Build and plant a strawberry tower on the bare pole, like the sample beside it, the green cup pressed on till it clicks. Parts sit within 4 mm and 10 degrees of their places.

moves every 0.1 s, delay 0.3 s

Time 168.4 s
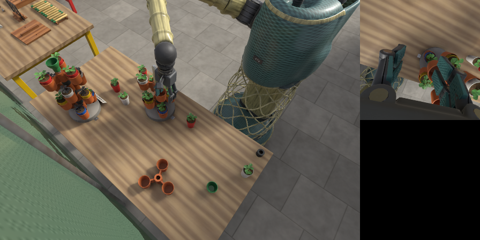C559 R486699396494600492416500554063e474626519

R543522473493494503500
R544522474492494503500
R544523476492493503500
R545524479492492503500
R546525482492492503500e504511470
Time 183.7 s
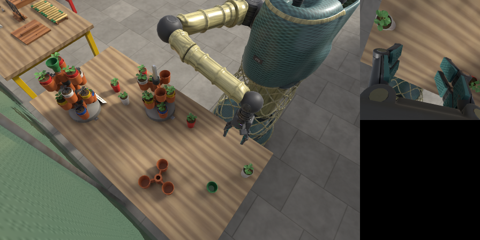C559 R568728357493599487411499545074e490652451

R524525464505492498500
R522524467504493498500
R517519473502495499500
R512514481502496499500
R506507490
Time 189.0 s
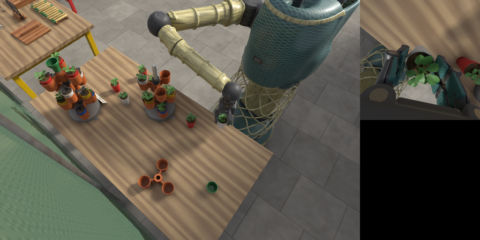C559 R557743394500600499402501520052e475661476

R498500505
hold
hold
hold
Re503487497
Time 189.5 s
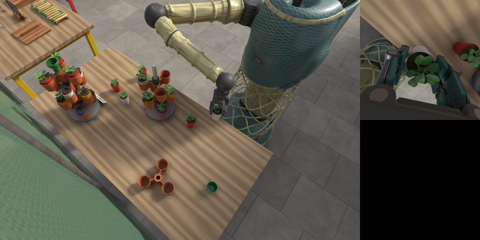C559 R552742405500600499402501520052e470660490

Re505474496
Re507468495
Re508467495
Re509468494
Re510468494
R501498499e511468494
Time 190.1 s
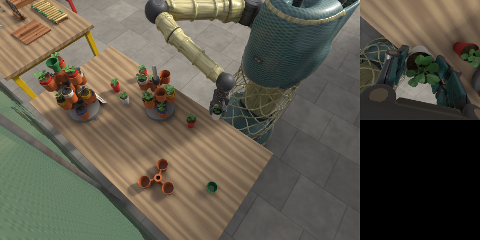C559 R552742405500600500402500520052e472651489

Re512468494
Re513469493
Re510477495
hold
hold
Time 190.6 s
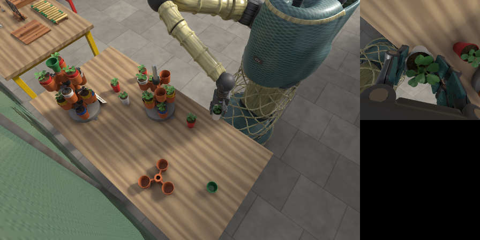C559 R552742405500600500402500520052e478633485

hold
R500500500
hold
R497495504
R493487510500499500500
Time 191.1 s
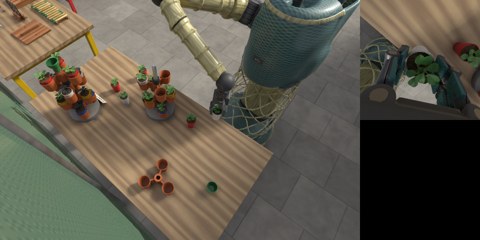C559 R552742405500600500402500520052e481627484

R487477518
R482469525500499500500
R478465529
R476464530
R474464529501499500500
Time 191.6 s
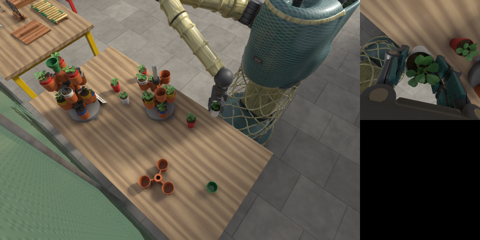C559 R549737409500600500402500519052e479624492

R473464529
R470466528
R466469527e501503557
R463471526500499500500e502508555
R462472526e505508552
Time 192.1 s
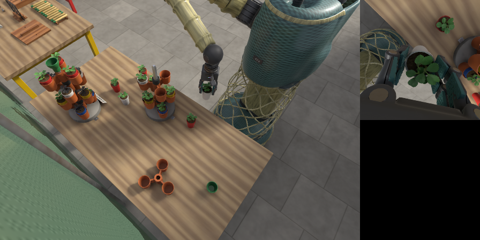C559 R535717425500600500402501518052e478617523

R462472526e507508548
R462472525e507510545
R459476522501499501500
R453482516
R450490509
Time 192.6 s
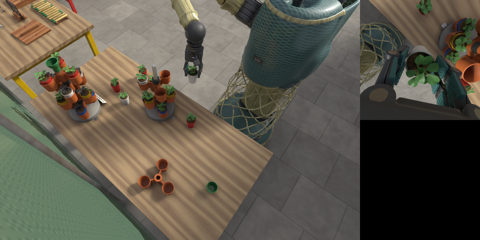C559 R515701440501600499401501517052e480621554

R449496502501499500500
R455500498
R466503497
R479503497
hold
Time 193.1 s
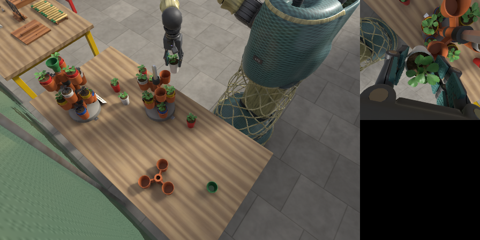C559 R490693447501600499401501515052e482627568

R499499499
hold
hold
hold
R501507499500500501500
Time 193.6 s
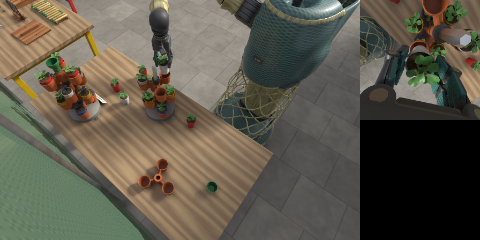C559 R479694446501600500401501515052e481628567

R502515499
R501521500e496509498
R501524500e495512498
R501525500
R501522500
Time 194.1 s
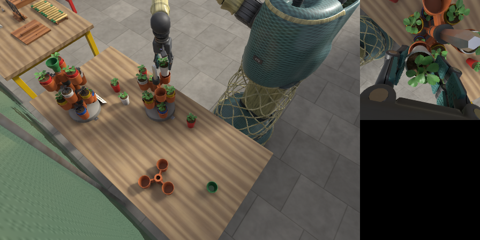C559 R480698446500600500401500515052e480629566

R500518499
R500513499
R501507500
R501502500500500501511
hold
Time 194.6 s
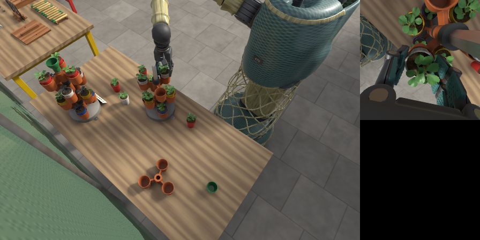C559 R480710446500600500401500515052e478633566

hold
hold
hold
hold
R500487500500500499500
R499475500
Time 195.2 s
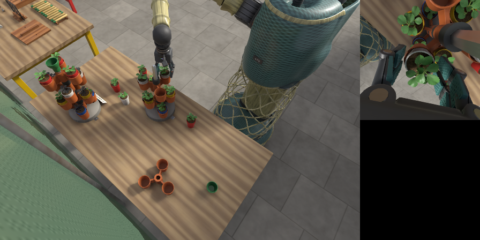C559 R480712446499600500401499515063e478634565

R495468502
R488467505501500500500
R473474510502501499500
R459484515503502499511
R453498519504502499500e499509507
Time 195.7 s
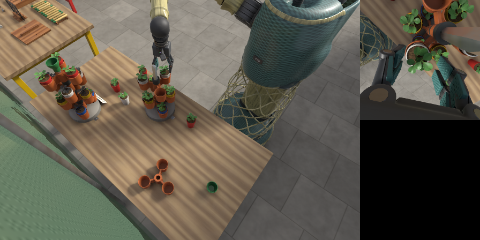C559 R478701447500600500401500515063e480631567

R452508520504501500500
R454519518503501500500
R456525514503502500500
R457530508503502501500
R457533501503501501500
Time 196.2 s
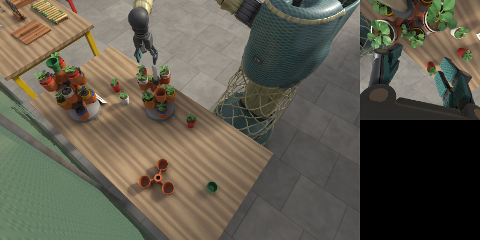C559 R455697456502600505402501517074e480633571

R461536494504501500500
R464538487503502500500
R468540482503502501500
R470541481503501501500
R472541479503501501500
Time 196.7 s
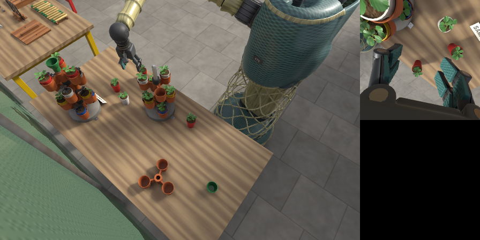C559 R432715457504599511402502521074e476638563

R474540479502501501500e489519462
R479534482502501501500
R485527486
R492514492
R499505497500500501500
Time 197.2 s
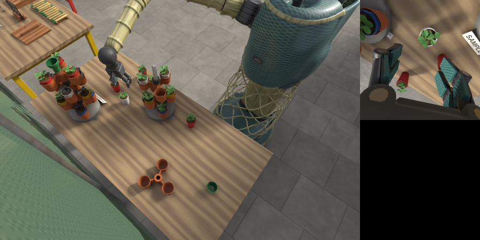C559 R415737447505599516403501523074e469645541

hold
hold
R500500499500500500500
Re502490495
R501499499e504480490
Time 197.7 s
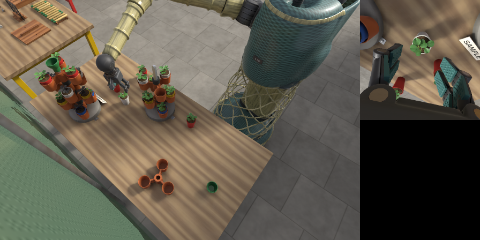C559 R413742444505598517403500524074e468649534

Re505477488
Re505477486
Re506477485
Re507477484
Re507479483
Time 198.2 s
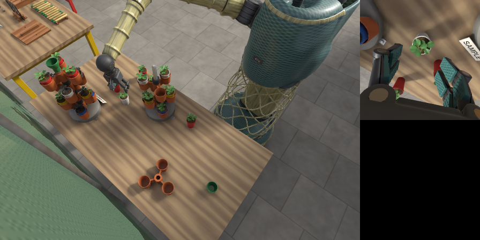C559 R413742444505598517403501524074e469642530

Re505485488
hold
hold
hold
R501506499
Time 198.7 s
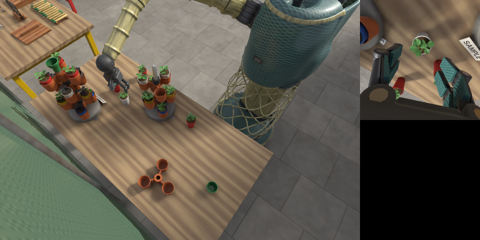C559 R412742444505598517403500524074e472631522

R501513499
R500515500
R500513500
R501507500
hold
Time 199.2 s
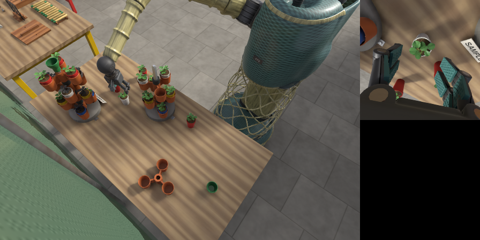C559 R412746444505598517403500524074e472632521

hold
hold
R500511499
R501522498499500501500
R501527498
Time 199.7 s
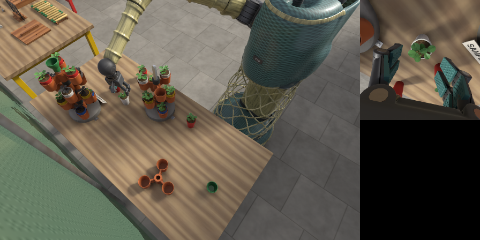C559 R412748444505598517403500524074e471634521

R500525500
R500521500
R501516500
R501508500
R500502500
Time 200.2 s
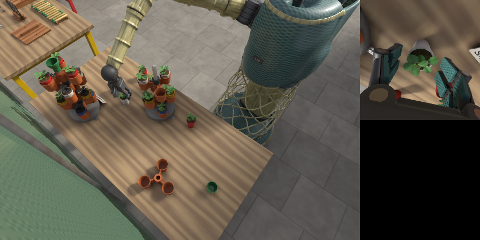C559 R412760444504599517403500524074e469640519

hold
R501500500500500500477
hold
hold
hold
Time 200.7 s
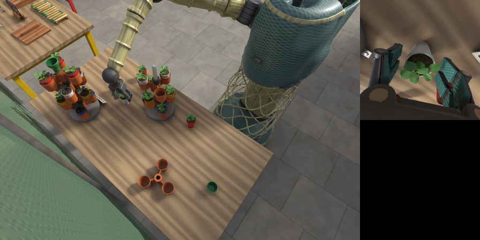C559 R412764444504599516403500524074e469642518

hold
hold
R500494500
R500486499
R501478499
R501473500
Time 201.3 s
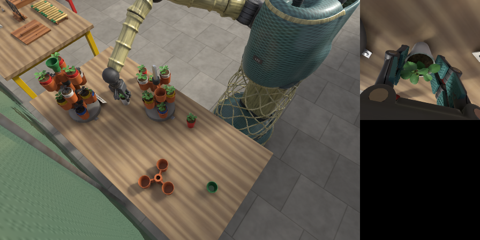C559 R413764444504599516403500524053e469642518

R500472500
R501475500e504486502
R501483499
R501492499
hold
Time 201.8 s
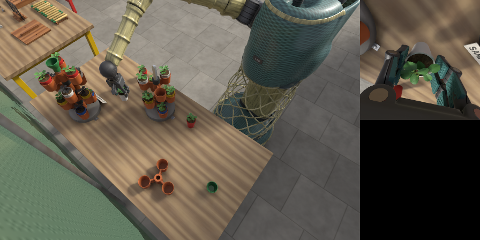C559 R412751444504599516403500524053e470636521

hold
hold
R504491493
R508482485501500500500
R512472478
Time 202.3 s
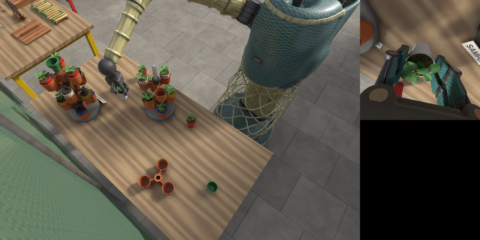C559 R412748444504599516403500524053e471634521

R515466473
R517463472
R519463471
R520462472501500499500
R522462473
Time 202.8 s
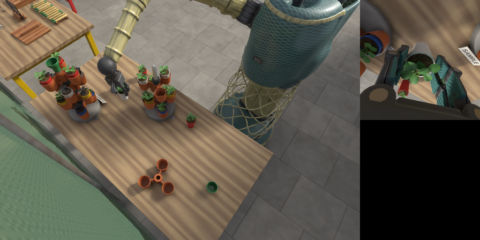C559 R418735433504598517403500524053e473628517

R524463475500500500500
R527463478
R531464482500499500500e513476496
R535466485500497499500e514475499
R537467489499496500500
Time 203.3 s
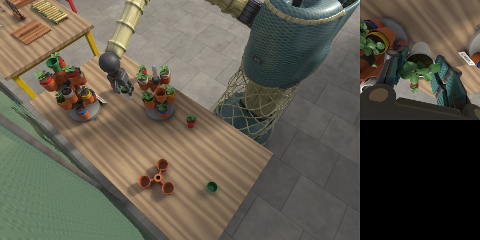C559 R430715419504598518403500524053e479617510

R539469492499496500500
R542474496500496499500
R545480499500496499500
R547488502
R545495505
